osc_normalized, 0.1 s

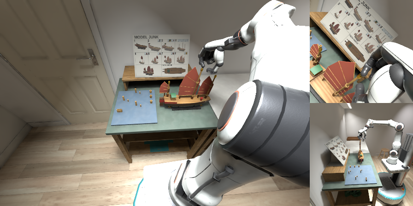R 532 -211 321, 6 2 -100, 97 24 7, 10, tips 24 44 154, 25 89 157, 9 61 105, -14 57 94, -31 56 84. Base. Head -8 47. Camera 20 144 648, 67 -9 -73, -14 -99 0

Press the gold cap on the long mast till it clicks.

[0.047, 0.006, -0.001, 0.000, 0.000, 0.000, 0.86, 0.000, 0.000, 0.000, 0.000, 0.000, 0.000, 0.000, 0.000, 0.000, 0.000, 0.000, 0.000, 0.000, 0.000, 0.000, 0.000, 0.000, 0.000, 0.000, 0.000]
